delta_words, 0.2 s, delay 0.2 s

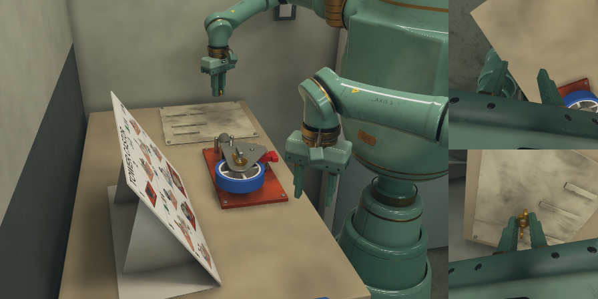R -21 513 1354, -1 100 1, -70 0 -71, 19. L 172 480 703, 1 100 0, -88 0 48, 49. Base. Camera 625, 0 47 88, 100 0 0

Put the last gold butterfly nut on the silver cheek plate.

R right 12 up 10 near 97 ccw 9 close 19 L right 0
